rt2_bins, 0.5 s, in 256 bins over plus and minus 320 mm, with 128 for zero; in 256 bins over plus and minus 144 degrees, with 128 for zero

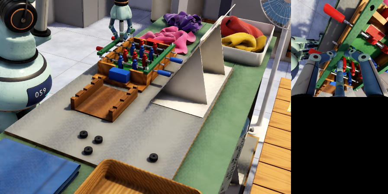R 197 373 121, 2 0 -100, 100 1 2, 23, tips 0 -17 147, 17 11 148, -17 11 148. Base. Camera 885 -962 726, -32 79 -52, 91 41 6

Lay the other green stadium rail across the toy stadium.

0 129 128 127 128 128 128 241 128 128 128 128 128 128 128 128 128 128 128 128
